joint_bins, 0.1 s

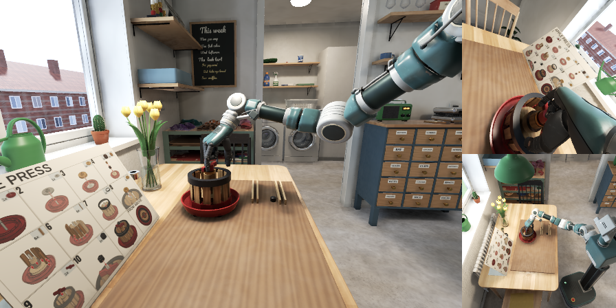R joints 9 51 32 63 68 -83 -61, 435 -605 918, 1 0 -100, 94 35 1, 46, tips 16 4 124, 16 86 126, 7 44 74, -10 40 66, -22 40 59. Torso joints 769. Base. Camera 595 98 1136, -28 -93 -24, -96 29 -1

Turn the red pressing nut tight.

142 132 120 109 127 129 119 127 128 128 128 128 129 128 128 128 128 128 128 128 128 128 128 128 128 128 128
